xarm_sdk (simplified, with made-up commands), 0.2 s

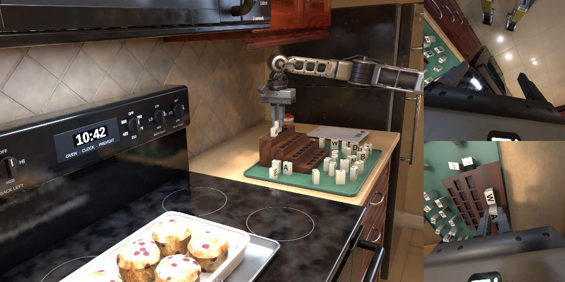R 485 -541 143, 0 0 -100, 66 -75 0, 15. L 280 -12 276, 0 0 -100, 0 100 0, 110. Camera 1006 612 470, -22 -93 -29, -97 25 -6
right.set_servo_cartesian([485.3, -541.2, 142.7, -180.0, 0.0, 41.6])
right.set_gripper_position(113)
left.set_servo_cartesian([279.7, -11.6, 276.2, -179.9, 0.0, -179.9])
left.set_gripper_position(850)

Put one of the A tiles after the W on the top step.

right.set_servo_cartesian([485.0, -541.5, 136.4, -180.0, 0.0, 41.5])
right.set_gripper_position(0)
left.set_servo_cartesian([279.7, -11.4, 276.2, -179.9, 0.0, -179.8])
